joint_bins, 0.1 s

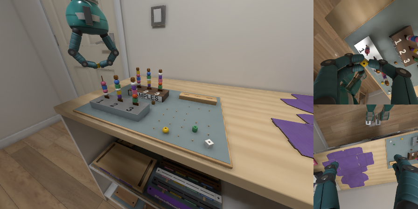R joints 134 73 -67 108 127 -110 -16, 371 -172 387, 0 0 -100, 0 100 0, 126, tips 0 -75 146, 12 74 147, -12 74 147. L joints 76 109 -57 127 -76 81 13, 354 381 137, -4 2 -100, 89 -45 -4, 7, tips 0 13 129, 12 -11 130, -12 -10 130. Torso joints 431. Base. Head 34 29. Camera 178 51 193, 73 49 -48, 56 -83 0

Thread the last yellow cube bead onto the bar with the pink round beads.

128 128 128 128 128 128 128 255 128 128 128 128 128 128 128 128 128 126 125 127 127 125 126 129 9 128 128 128 128 128 128 128 128 128 128 128 128 128 128 128
